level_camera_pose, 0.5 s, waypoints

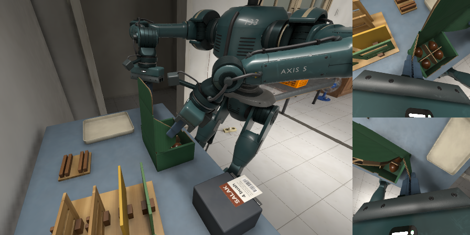R -107 276 581, -6 99 -10, -93 -2 38, 2. L -10 276 375, -55 82 16, 31 2 95, 2. Base. Camera 444, 0 52 85, 100 0 0
R473569395494599490407498538002 L498569344445582516531502595002 B500500500

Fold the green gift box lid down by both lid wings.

R478570393484598489427496569000 L500570350437578494495504600000
